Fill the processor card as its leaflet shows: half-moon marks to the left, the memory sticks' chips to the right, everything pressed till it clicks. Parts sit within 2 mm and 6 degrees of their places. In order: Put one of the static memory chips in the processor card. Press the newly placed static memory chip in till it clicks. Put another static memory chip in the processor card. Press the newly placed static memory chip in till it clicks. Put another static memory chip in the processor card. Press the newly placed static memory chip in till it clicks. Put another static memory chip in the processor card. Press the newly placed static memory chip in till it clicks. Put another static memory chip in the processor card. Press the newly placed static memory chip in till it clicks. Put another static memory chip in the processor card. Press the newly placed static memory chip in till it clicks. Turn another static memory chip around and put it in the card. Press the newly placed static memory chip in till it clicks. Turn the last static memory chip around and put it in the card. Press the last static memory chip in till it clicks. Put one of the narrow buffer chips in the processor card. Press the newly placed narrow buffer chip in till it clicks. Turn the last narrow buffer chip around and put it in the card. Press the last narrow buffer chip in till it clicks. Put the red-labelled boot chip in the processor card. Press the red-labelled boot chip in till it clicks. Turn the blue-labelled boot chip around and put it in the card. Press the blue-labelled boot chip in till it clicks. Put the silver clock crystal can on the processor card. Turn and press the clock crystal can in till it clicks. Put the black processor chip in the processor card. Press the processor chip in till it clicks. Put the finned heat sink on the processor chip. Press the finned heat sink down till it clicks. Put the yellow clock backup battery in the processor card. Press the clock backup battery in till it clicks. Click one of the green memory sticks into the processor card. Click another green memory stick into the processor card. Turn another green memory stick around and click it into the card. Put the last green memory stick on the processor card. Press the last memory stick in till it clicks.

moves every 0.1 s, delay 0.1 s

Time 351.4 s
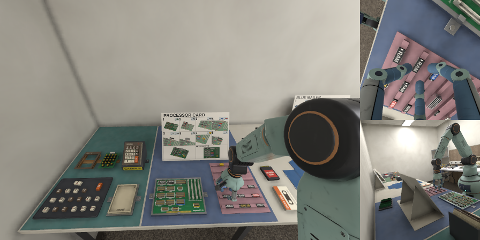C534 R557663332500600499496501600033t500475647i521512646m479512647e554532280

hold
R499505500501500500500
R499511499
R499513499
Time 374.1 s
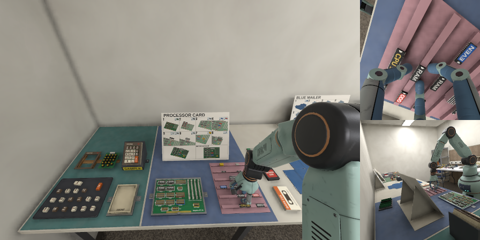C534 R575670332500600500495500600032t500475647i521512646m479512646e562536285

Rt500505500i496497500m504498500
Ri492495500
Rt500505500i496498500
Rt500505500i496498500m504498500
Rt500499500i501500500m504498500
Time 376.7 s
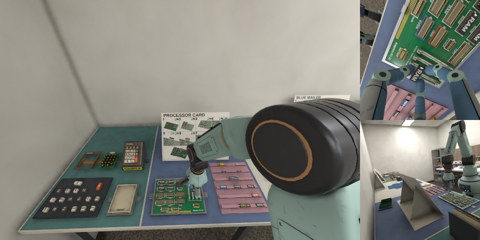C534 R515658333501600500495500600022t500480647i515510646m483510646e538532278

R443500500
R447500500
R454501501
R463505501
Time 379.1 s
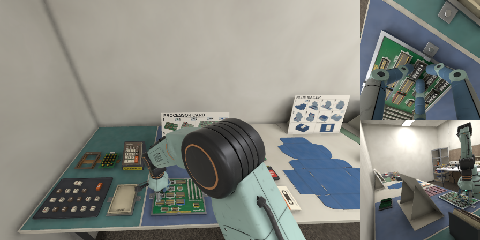C534 R476667333500600500496500600027t500477647i518511646m482511646e517545285

R500495500i501500501
R500492500
R500494500m499500501
hold
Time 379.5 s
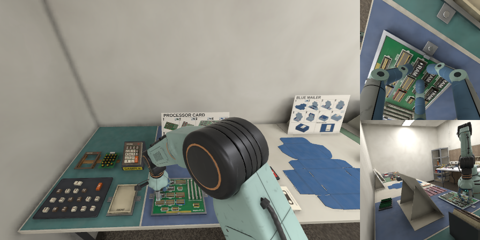C534 R476665333500600500496500600028t500477647i519512647m481511646e518544284

Rm499500500
hold
Rt500507500i494496500m506497500
R500500499t500504499i498498499m502499499
R500500497t500505498i493496497m507496497
Rt500505500i495497500m504498500
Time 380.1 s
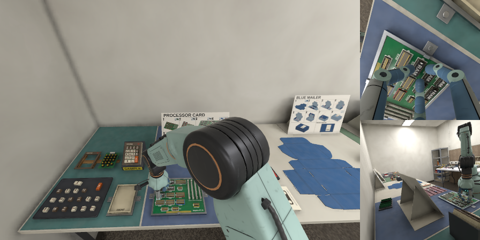C534 R476665333500600500496500600021t500482647i516509647m483509647e518544284

Rt500503501i497498501m502499501
Rt500503501i498499501m502499501
Rt500505500i496497500m504498500
Rt500505500i495497500m504498500
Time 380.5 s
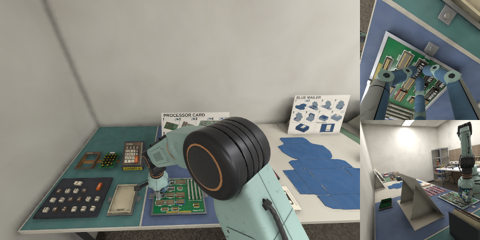C534 R476665333500600500496500600013t500486647i512507647m487508646e518544284

Rt500505500m504498500
Rt500505500i495497500m504498500
Rt500505500i495497500m504498500
Rt500504500m504498500
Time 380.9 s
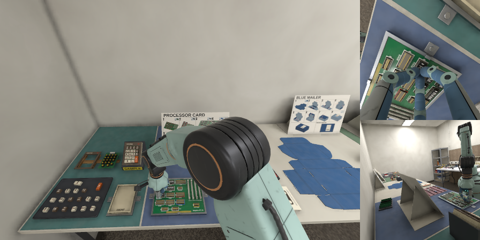C534 R476665333500600500496500600002t500492647i507504647m491505646e518544284

Rm505497500
R500503500t500506497i493495496m505497497
R500505500t500506497i494496496m505497497
R501506500
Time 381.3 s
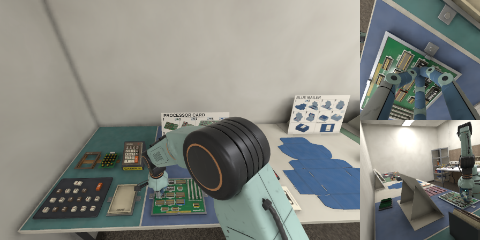C534 R476665333500600500496500600000t500493648i506504648m493504648e518544284

R501508499t500506497i493496496m506497497
R501509499t500510495i488493493m510494494
R501511500t500513493i483490489m515491490
R501512500t500513493
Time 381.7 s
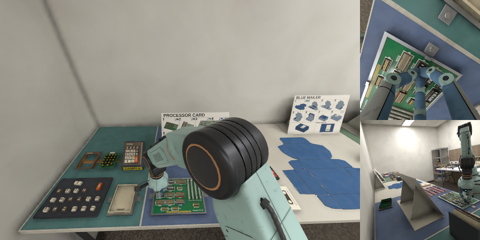C534 R476666333500600501496499600000t500494647i506504648m493504647e517544285

R501512499
hold
hold
R501503500
R502494500i484490490
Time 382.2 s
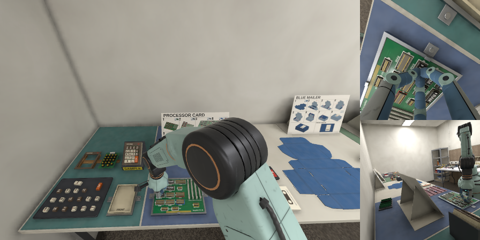C534 R476666333499600500496499600000t500494647i505504647m494504647e517545285

R504485500t500505496i491494494m507495494
R507479500t500492499i505502498m495502498
R514483501t500483500i514508499m486508500
R523491503t500483500i515509500m486508501
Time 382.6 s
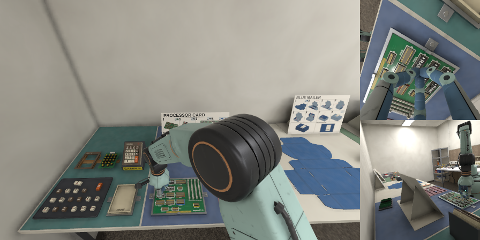C534 R478659333500600500496500600003t500490646i507504646m492505645e520541282

R534497504
R543499505t500496500
R550500506i502501500
R555500506
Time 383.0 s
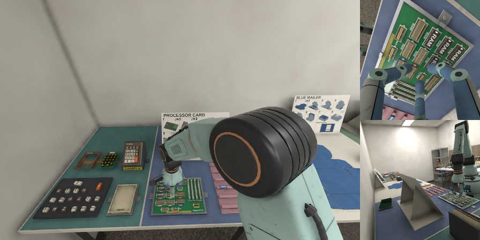C534 R494658335500600500496500600032t500475647i521512647m479512647e527537281

R558500506500500500500
R559500507
R558500507
R557500507
